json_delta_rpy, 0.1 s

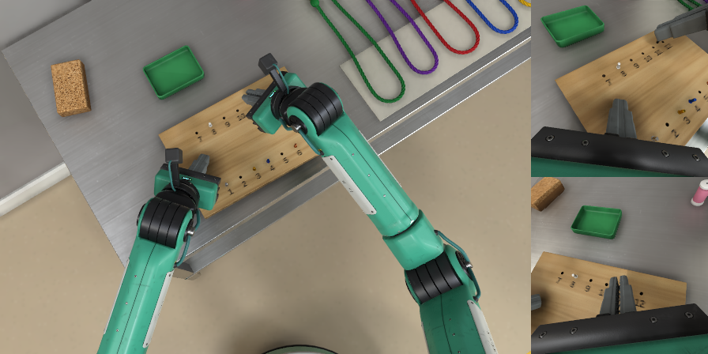R 772 -338 58, 64 24 -73, 35 -94 0, 3. L 718 -191 31, 48 -53 -70, -74 -67 0, 0. Camera 430 -165 1003, 19 -11 -97, -54 -84 -1

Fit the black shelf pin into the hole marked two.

{"right": {"position": {"x": -12.7, "y": 10.7, "z": 2.0}, "grip": 0.00}}
